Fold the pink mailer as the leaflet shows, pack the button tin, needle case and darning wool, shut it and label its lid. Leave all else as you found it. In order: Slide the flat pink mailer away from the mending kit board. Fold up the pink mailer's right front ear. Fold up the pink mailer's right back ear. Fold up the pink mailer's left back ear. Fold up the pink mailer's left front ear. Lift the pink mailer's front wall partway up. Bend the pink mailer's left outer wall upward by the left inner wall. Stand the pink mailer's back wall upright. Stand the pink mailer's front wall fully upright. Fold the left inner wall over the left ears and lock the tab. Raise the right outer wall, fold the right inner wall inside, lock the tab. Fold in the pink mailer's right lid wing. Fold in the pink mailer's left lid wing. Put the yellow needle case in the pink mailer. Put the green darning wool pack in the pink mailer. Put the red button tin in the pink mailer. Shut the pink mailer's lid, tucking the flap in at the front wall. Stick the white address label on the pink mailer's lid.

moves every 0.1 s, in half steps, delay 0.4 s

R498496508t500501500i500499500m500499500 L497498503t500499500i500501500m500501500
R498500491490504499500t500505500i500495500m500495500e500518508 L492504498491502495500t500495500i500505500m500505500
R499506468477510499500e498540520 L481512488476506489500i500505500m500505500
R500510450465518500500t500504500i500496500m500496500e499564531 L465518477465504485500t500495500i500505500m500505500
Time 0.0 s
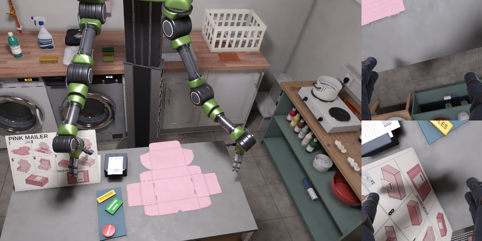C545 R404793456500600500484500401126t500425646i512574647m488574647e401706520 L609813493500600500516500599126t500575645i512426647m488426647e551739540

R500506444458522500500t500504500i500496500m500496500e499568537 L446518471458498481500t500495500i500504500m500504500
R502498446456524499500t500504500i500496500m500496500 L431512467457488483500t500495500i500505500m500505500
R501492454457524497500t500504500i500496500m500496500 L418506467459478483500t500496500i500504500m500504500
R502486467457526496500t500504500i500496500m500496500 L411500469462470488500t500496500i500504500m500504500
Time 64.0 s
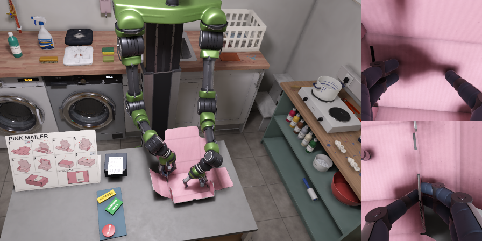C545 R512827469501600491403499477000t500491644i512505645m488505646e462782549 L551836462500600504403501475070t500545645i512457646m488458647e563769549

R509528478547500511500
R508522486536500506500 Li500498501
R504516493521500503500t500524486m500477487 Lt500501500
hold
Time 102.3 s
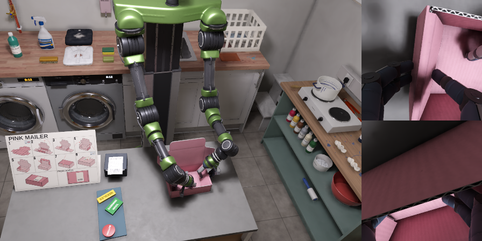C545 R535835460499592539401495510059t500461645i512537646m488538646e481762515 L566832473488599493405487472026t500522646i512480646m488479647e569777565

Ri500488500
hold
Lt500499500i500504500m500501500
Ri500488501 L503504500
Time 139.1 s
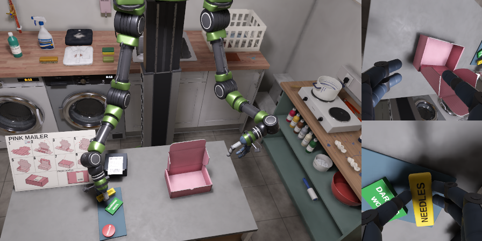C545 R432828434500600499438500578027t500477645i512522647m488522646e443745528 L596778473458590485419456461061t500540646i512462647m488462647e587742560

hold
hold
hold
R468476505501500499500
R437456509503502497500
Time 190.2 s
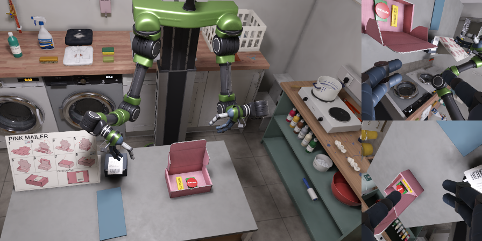C545 R460777456546587481420550533062t500460645i512539647m488539647e453781539 L567750490427567488436426477061t500540646i512462647m488462647e597783562

R502526504e498538494 L500528504e503536492
hold
R500504502
hold
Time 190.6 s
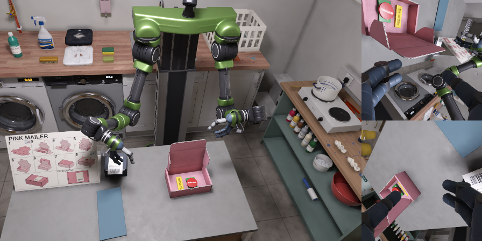C545 R460785455546587481420550533062t500460645i512539647m488539647e453790539 L568759490427567488436426477061t500540646i512462647m488462647e597791562

hold
hold
R508504501500498498500t500501500i500499500m500499500 L500500500i500501499m500501500
R540524497500486494500t500509500i500491500m500491500 L494498498500502496500t500495499i500505499m500505500
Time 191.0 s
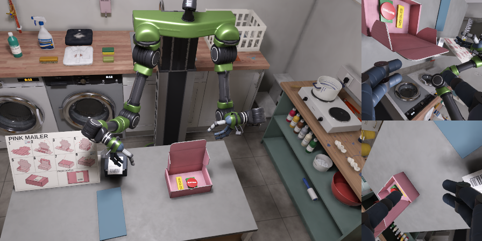C545 R460787455546587481420550533062t500460645i512539647m488539647e453792538 L567760490427567488436426477061t500540646i512462647m488462647e598794561

R578546492499474486500t500512500i500488500m500488500 L482498495499504490500i500505500
R607564489499464482500t500512500i500488500m500488500 L461500491497504488500t500495500i500505500m500505500
R621572488498460480500t500512500i500488500m500488500 L439504489497504488500t500495500i500505500m500505500
R623574488498458478500t500512500i500488500m500487500 L412508485495502490500t500495500i500505500m500505500
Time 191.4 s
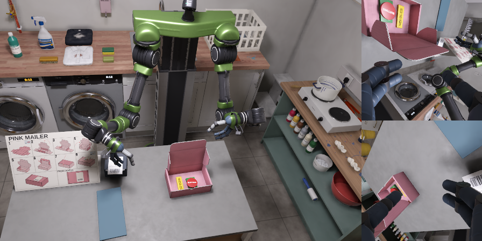C545 R462788455548586482420551532058t500462645i512537647m488538647e453792539 L567760490427567488436427477059t500539646i512464646m488463647e598794561

R623574488498458478500t500506500i500495500m500495500 L392510485495500492500t500495500i500505500m500505500
R621572488496460478500t500508497i500494498m500493498 L380512484494498495500t500495500i500505500m500505500
R623572488496462480500t500503500i500497500m500496500 L376514484494498497500t500495500i500505500m500505500
R624572490496464480500t500506498i500495499m500494499 L374514484494498497500t500495500i500505500m500505500
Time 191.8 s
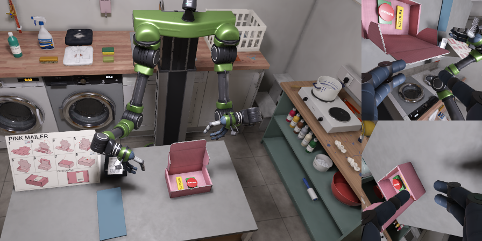C545 R481799453559580493421560514028t500477646i512523647m488523647e459793537 L558761488432572489431431480046t500533645i512470646m488469647e594793558

R618570490498466480500t500514494i500489496m500489496 L382514484494496497500t500495500i500505500m500505500
R586548495499476486500t500500501i500499500m500499500 L415510489t500495500i500505500m500505500
R546524498t500505499i500495499m500495499 Lt500495500i500505500m500505500
Rt500493504i500503503m500504503 Lt500495500i500505500m500505500
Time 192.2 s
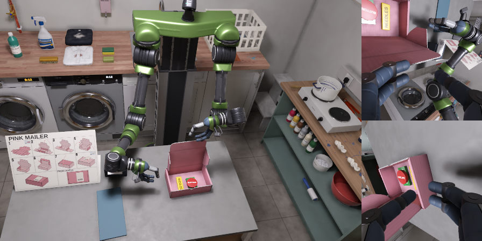C545 R501812451569572507428569495016t500484645i512517646m488516646e465790531 L538763484434574486429433481034t500527645i512475646m488475647e584794558

R504498504498500500500 Lt500495500i500505500m500505500
Rm500504501 Lt500495500i500505500m500505500
Rm500502500 Lt500495500i500505500m500505500
Lt500495500i500505500m500505500
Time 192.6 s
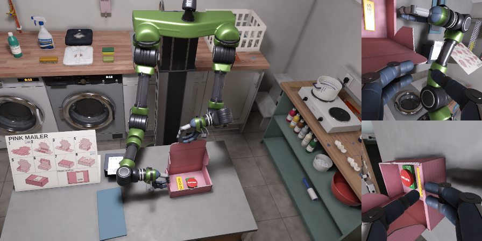C545 R512818450572568514433573488006t500489643i512512645m488511645e468787526 L527765482435574484428433481023t500521645i512481646m488481647e580794558

Lt500495500i500505500m500505500
Lt500495500i500505500m500505500
R500498502 Lt500495500i500505500m500505500
Lt500495500i500505500m500505500
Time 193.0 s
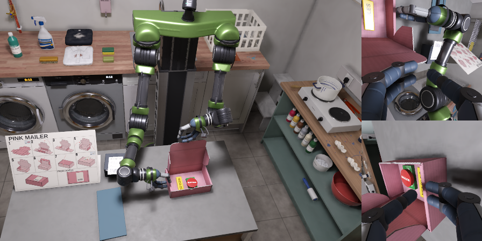C545 R512818450572568514433573488013t500484645i512514647m488515646e469787527 L527765483435574483428433481011t500515645i512487647m488486647e580794559

R500502502 Lt500495500i500505500m500505500
R500512502 Lt500498499i500502499m500502499
R500522502 Lt500490495i500508496m500509496
R500528502 Lt500481489i500516492m500516492
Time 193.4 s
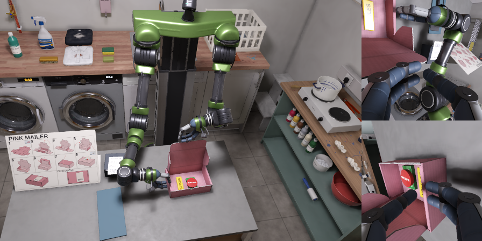C545 R512818450572568514433573488013t500484645i512514647m488515646e468787526 L527765483435574483428433481000t500509645i512492647m488492647e580794559

R500532502500498498500 Lt500476486i500519490m500520490
R500532502 Lt500484492i500513494m500513494
R500528504 Lt500491496i500507497m500507497
R500518504 Lt500499499i500502499m500502499
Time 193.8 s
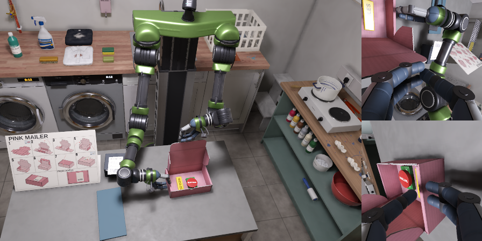C545 R512821450572568514433573488013t500484645i512514647m488515646e468787526 L527765483435574483428433481000t500503643i512497645m488497645e580794559

Lt500503501i500498501m500498501
Rt500505499
Rt500506499 Lm500499500
Rt500508499
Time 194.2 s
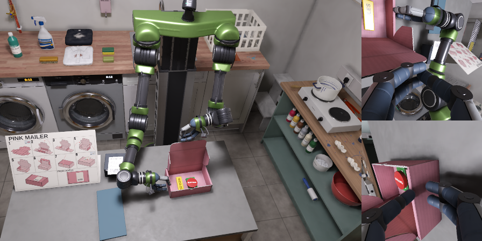C545 R511824450573567514434574487018t500480646i512514647m488515646e468786525 L527765483435574483428433482000t500502643i512497645m488497646e580794559

hold
Rt500509498 L502510502500502500500
Rt500510498 L502524500
Rt500511498 L504536500
L504536500500502500500
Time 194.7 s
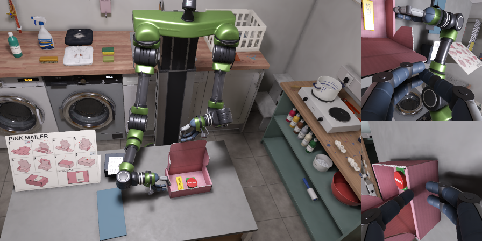C545 R511824450573567514435575487018t500479646i512514647m488515646e468786524 L527765483435574483428433481000t500504644i512496646m488496646e580794559

Rt500511497 L505528494m500501500
Rt500512497 L505518486
L508510475
Rt500512497 L509508467t500497499i500502499m500502499
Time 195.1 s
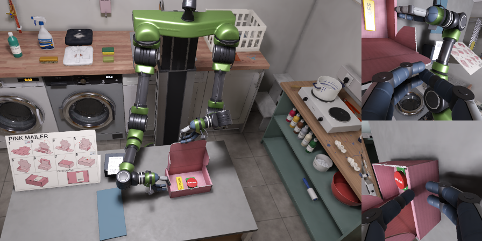C545 R511824450573566514435575487017t500481646i512514647m488515646e468786524 L527770483435574484428433482000t500504644i512496646m488496646e580795561

L509508461m500502499
Rt500512496 L510510455
Rt500513496 L512518451508500501500
L514528447516500503500
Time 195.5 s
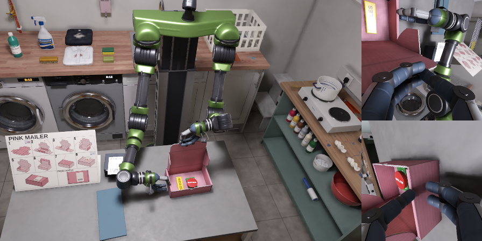C545 R512824450573566514435575486016t500482646i512514647m488515646e468785524 L528771479435574484428433483000t500506644i512496646m488497646e580794560

L514540445526500504500i500502500
Rt500513496 L510552449535500505500t500495499
L507564457543500507500i500502499m500502499
L502574470545500506500
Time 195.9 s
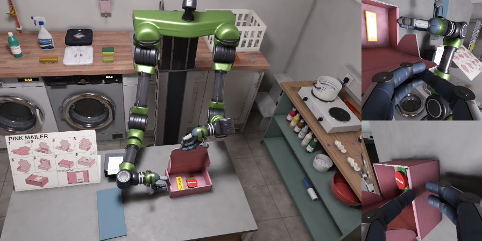C545 R512824450573566514435575486015t500483646i512514647m488515646e468785524 L531772472433573486429432481000t500506644i512497645m488497645e581791554

Rt500513496 L499572484539500507500i500501499m500501500
L498562496529500506500
L498548502518500503500
Lt500495498i500503499m500502499
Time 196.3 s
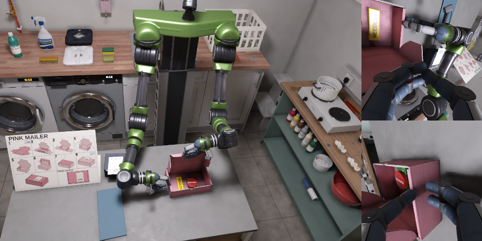C545 R512824450573566514435575486014t500483646i512514647m488515646e468785524 L532780464430572502432435467000t500506645i512497645m488498645e583787548

L496514502t500494497i500504499m500503499
Lt500493497
Rt500514496 Lt500492496i500505498m500504498
L498504502
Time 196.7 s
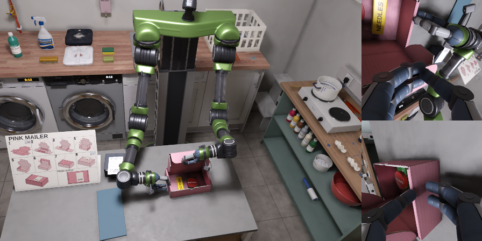C545 R512824450573566514435575486014t500483646i512514647m488515646e468786524 L532788464429569511434438458000t500505645i512497646m488498645e583787547

Lt500492496i500506497m500505498
Lt500496499i500502499m500501500
Rt500514495 L498502502498500500500t500499500i500499500m500499501
L496498502484502499500t500506500i500493501m500492501
L492494505468504499500t500518501i500482502m500482502
L491492507456506498500t500523501i500480501m500478501
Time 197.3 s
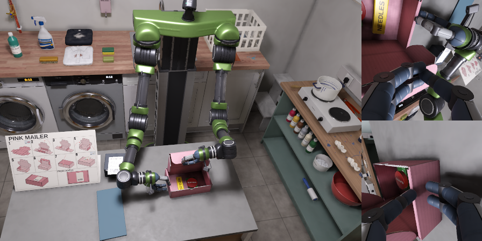C545 R512824450573566514435575486014t500483646i512514647m488515646e468786524 L532788464429569511433438458000t500505645i512497646m488498646e583787547

L491490509450506498500t500522500i500476500m500472501
L491490511448508496500t500512499i500484499m500475500
L491490511448508496500i500491499m500476500
L491492513447510492500i500497500m500480500
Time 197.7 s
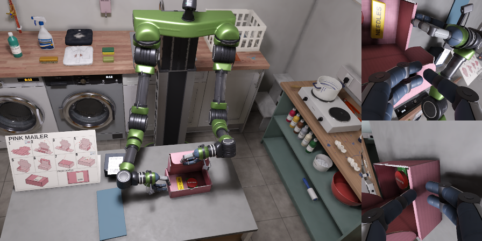C545 R512824450573566514435575486014t500484646i512514647m488515646e468786524 L531787464429571503432434468015t500519646i512484647m488490646e582788549

Rt500514495 L489492515447512486500t500501500m500482501
L487494517446514482500m500485501
L487496517446514480500
L487498517446516478500m500491502
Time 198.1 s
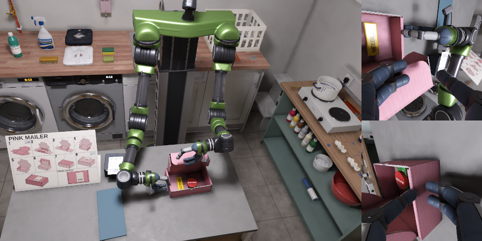C545 R512824450573566514435575486014t500484646i512514647m488515646e468786524 L530785465431571485430429492044t500531645i512469646m488471645e582792554

L488502519448516478500m500494502
L490502521452520478500m500497502
Rt500514495 L494506525456522476500m500500501
L500506526462524475500m500502501
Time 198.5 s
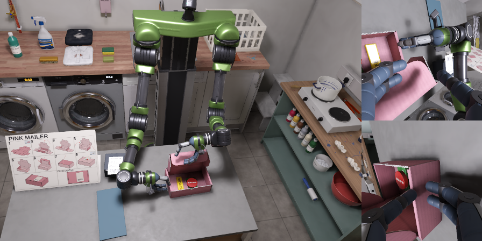C545 R512824450573566514435575486014t500484646i512514647m488515646e468786524 L528784467437570468423439518049t500532645i512469647m488462645e580794559

L502508526464524475500m500503501
L504508526468524477500m500503501
L504506526468524477500m500502501
L502504526470524476500m500502500
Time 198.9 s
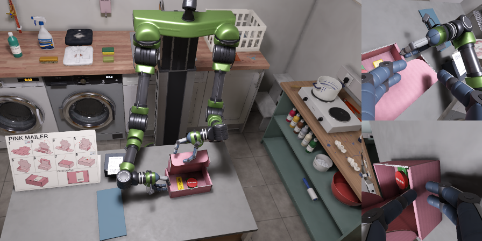C545 R512824450573566514435575486014t500484645i512514647m488515646e468785524 L527784470442568456419458542049t500532645i512469647m488463647e579796562

L502504524472524478500
L501508516474522480500m500502500
L501512508476520482500
L498516502477518484500m500502500
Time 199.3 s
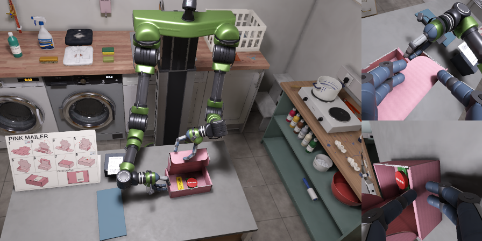C545 R512824450573566514435575486014t500484645i512514647m488515646e468785524 L528785474445567451422479559047t500532645i512469647m488467648e579797564

L498518496479516486500
L499518490m500502499
L503516482
L504512474502500500500m500503499
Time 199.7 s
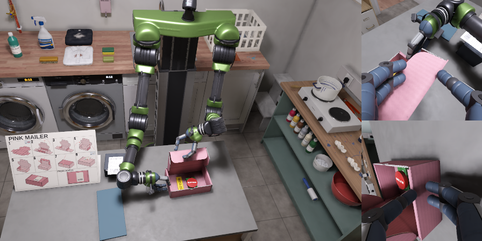C545 R512824450573566514435575486014t500484645i512514647m488515646e468785524 L528786476446566447428497570046t500532645i512469647m488468647e578797565

L507512465508498503500
L512514451517492509500
L515518441521486514500
L514514451517488513500m500502500
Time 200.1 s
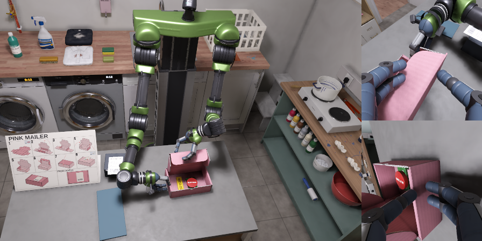C545 R512824450573566514435575486014t500484645i512514647m488515646e468785524 L528789474446565446431504573046t500532645i512469647m488469646e578797564

L510510469
L503504488504496504500t500499501
hold
Lt500497500i500502500m500502500
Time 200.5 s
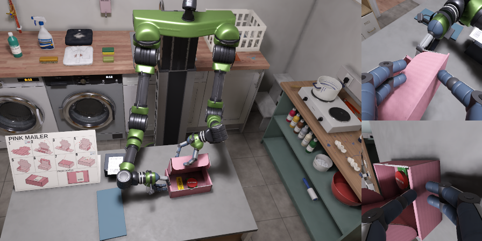C545 R512824450573566514435575486014t500484645i512514647m488515646e468785524 L530791466445566449428494569046t500533645i512469647m488469646e579794559

Lt500494498i500505499m500505499
L503508488506498505500t500495498i500504499m500504499
L505522467515494517500t500497499i500502499m500503499
L508534451524490526500t500499500i500499500
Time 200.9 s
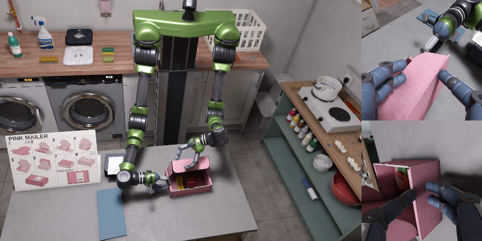C545 R512824450573566514435575486014t500484645i512514647m488515646e468786524 L531791465445566450427491568047t500533646i512469647m488469647e579794558

L510542447529488530500m500502500
L506544451531486532500
L505546457533486531500m500503500
L501548464535484529500t500498500m500504500
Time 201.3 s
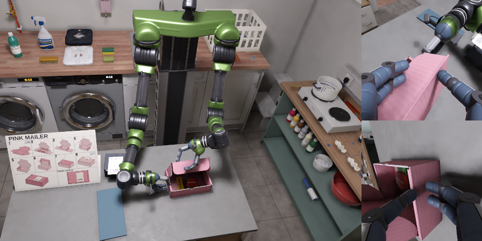C545 R512824450573566514435575486014t500484645i512514647m488515646e468785524 L531794461441566453427482565044t500531645i512473646m488469646e580792555

L499550468536484527500
L500550472534484525500
Rt500513496 L498548476532486521500
L498546480526488518500
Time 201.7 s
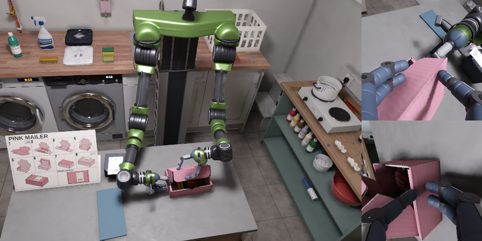C545 R512824450573566514435575486013t500484645i512514647m488515646e468786524 L532801453433563460427458555044t500531645i512472646m488468647e582789551

L499546482519490512500t500500501m500503499
L499544482506496505500m500503500
L499538482494506497500i500499501
L499534482483512493500
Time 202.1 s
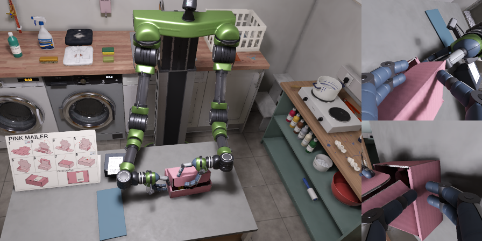C545 R512824450573566514435575486013t500484645i512514647m488515646e468786524 L533808449428561466430440540044t500531645i512472646m488468647e583787547

L499536484483512493500
L501540486t500500499i500499500m500499500
L501546490500500498500i500499500
L502546494506494500500
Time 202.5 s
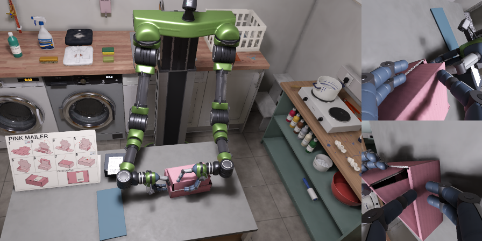C545 R512824450573566514435575486014t500484645i512514647m488515646e468786524 L533815446427560467432440541044t500532646i512471647m488470647e584783543

L502542496506490500500i500499500
R500510506 L502532498
R500500506 Lt500499501
R500490506500502504500 L500508500500498500500
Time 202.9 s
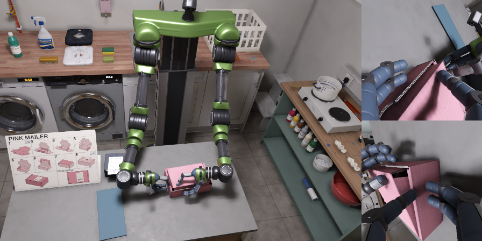C545 R512824450573566514435575486014t500484645i512514647m488515646e468786524 L533822444427560467432442544045t500532645i512470647m488470647e584780539

R500480504
R498478504500502502500t500510496 L498496502
Rt500505498 L498488504t500498500
Rt500493502 L500482504t500498500
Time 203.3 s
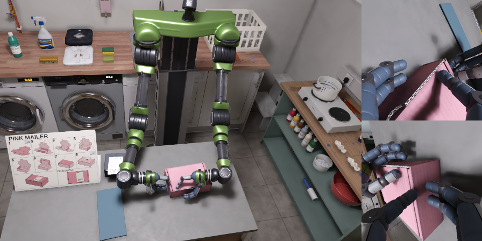C545 R512823450573567514434574487011t500487645i512514647m488515646e468786525 L534826443428561465430441541047t500533646i512470647m488470647e584780539

Rt500489504 L500478504
Rt500490503 L500482504t500500499
Rt500494502
L500494504t500501500
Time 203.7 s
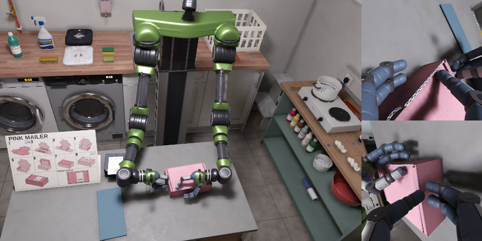C545 R512821450572568514434574488003t500495642i512514647m488515646e468787526 L533825443429561465430441541045t500531646i512470647m488470647e584781540

hold
hold
L502498502
hold
